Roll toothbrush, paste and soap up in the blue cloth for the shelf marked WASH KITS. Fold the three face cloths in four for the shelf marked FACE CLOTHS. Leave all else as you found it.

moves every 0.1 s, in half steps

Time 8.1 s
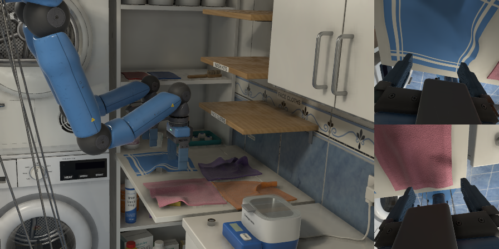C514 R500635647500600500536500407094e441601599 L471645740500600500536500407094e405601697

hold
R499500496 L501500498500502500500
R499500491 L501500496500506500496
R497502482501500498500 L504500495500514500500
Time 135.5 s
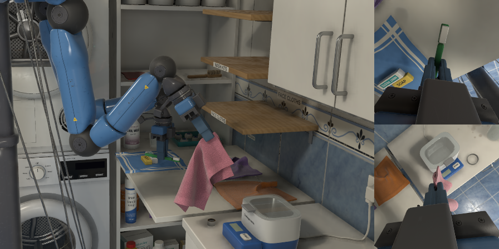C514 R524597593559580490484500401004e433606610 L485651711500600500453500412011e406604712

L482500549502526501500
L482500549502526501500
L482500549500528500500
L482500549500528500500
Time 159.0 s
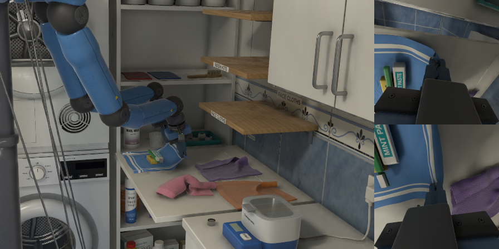C514 R504656734519593532590470533002e448594650 L489655780528595510590470532007e406603729

R483488493503500490500 L483486495503500490500
R483488493505500491500 L481486494503500490500
R481490494505500491500 L480488491505500491500
R481492494503500490500 L480490490505500491500
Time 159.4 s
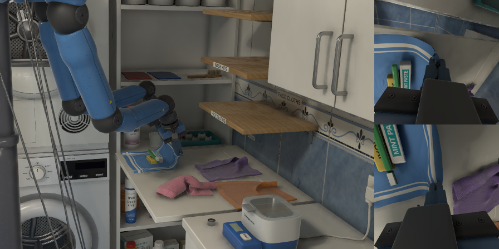C514 R500653733526590534587463531002e442598645 L484652779535593513588463531007e399605725

R482492492503500490500 L480492491503500490500
R482492492503500490500 L482494492502500492500
R485496493502500494500 L485496495502500494500
R492498498501500496500 L490496497501500496500
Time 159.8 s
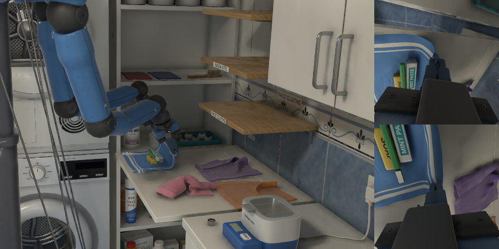C514 R496652731531588536585457531002e438601641 L480650777541590515585457530007e393606721

R496500501 L497500497501500498500
hold
L500500500
hold
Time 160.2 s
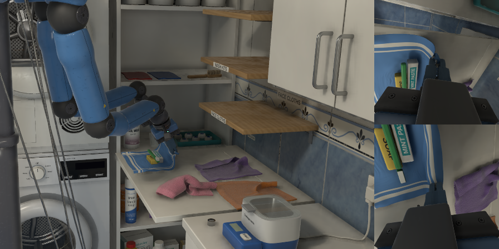C514 R496652731532588536585456531002e438601641 L480650777541590515585456530007e392606720

hold
R497500497503500499500 L496500499501500498500
R493500496503500497500 L492500498501500496500
R489500496502500494500 L487502494504500495500
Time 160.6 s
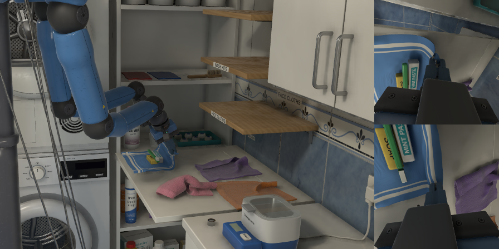C514 R495652731533587537584455530002e437601639 L479650776543589515584454530007e391606719

R483500495502500492500 L482502492504498493500
R480502491503500490500 L478504491503498490500
R480504491503500490500 L478506491503500490500
R479504493505500491500 L480506491503502490500
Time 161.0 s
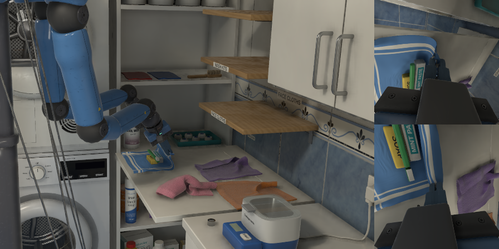C514 R491652729539583539581449529002e433603635 L474651775549585518580448529007e385607714

R479504493505500491500 L482506492505500491500
R482504492506500489500 L482508492505500491500
R482506492503500490500 L480508491503500490500
R481506494503500490500 L480508491502500492500
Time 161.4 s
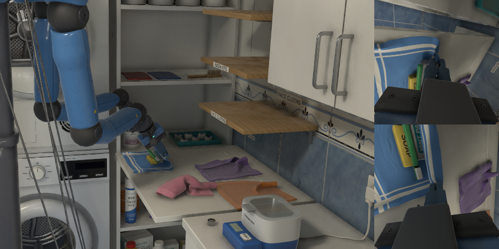C514 R486653728545579541577442527002e429605630 L470653773555581520577442527007e378607709

R482508492502500492500 L480510491502500492500
R482510492502500492500 L482512492502500492500
R482510492502500492500 L483512493504500493500
R482512492504500493500 L482514492504500495500
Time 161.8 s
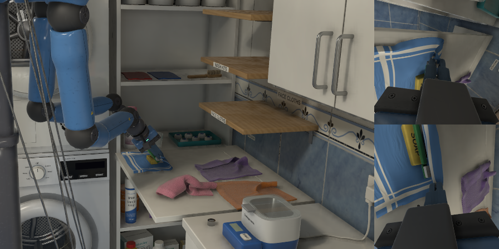C514 R483655726549576542574438526002e427606626 L466655771559578522574437526007e374606704

R483514493504500495500 L482514492502498494500
R483514493502500494500 L483514495502498494500
R485512495502500494500 L485514493502500494500
R490510497501500496500 L491512495
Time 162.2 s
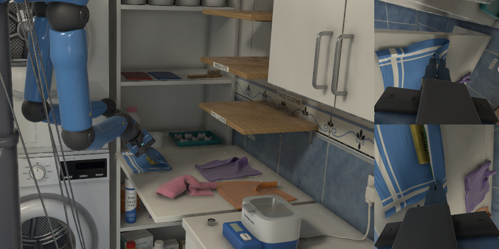C514 R479658725552573544571434525002e425606623 L462659770562575523570434525007e370605700

R494506498501500496500 L494508498501500498500
R496502499 L496504499501500498500
L498502499
hold
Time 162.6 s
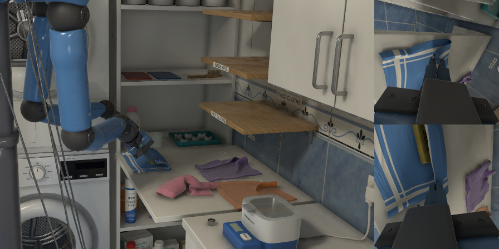C514 R478659725553572544570433525002e425606623 L462660770563574523570433525007e370605699

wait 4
R498502499 L498500499
R497504497 L496502499
R493504496 L493504496
R489506496 L491506495503500499500
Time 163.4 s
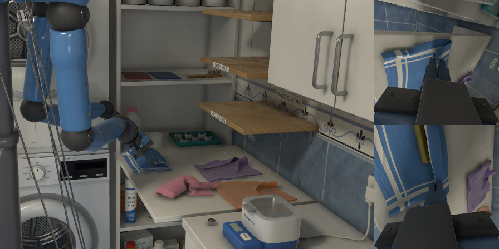C514 R477660724553572544570433525002e424606622 L461660769563574523570433525007e369605698

R489508496501500498500 L489506496
R489508494 L489508496
R491506495
hold
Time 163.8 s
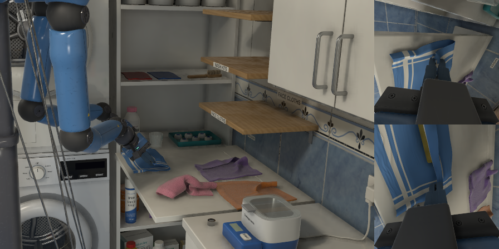C514 R475661723554571545569432524002e424606621 L459661769564573524569432524007e368604697

R498502499
L500500500500502500500
hold
hold
